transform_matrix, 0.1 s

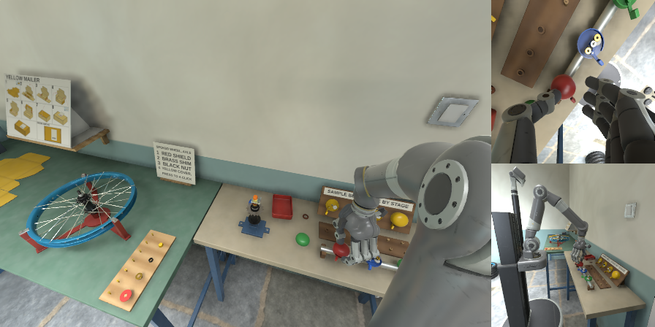R 434 -85 99, -11 -5 -99, -89 -45 12, 41, tips 0 -34 176, 30 30 178, 0 30 178, -30 30 178. Base. Camera 24 176 734, 76 17 -62, 22 -98 0
matrix: 0.449 -0.887 -0.110 0.434 -0.894 -0.446 -0.052 -0.085 -0.003 0.122 -0.993 0.099; gripper: 0.041; thumb: 0.000 -0.034 0.176; index: 0.030 0.030 0.178; middle: 0.000 0.030 0.178; ring: -0.030 0.030 0.178
base: 0.000 0.000 0.000

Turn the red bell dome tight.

matrix: 0.445 -0.889 -0.109 0.439 -0.896 -0.442 -0.054 -0.103 -0.001 0.122 -0.993 0.098; gripper: 0.042; thumb: 0.000 -0.035 0.177; ring: -0.030 0.029 0.177
base: 0.000 0.000 -0.001
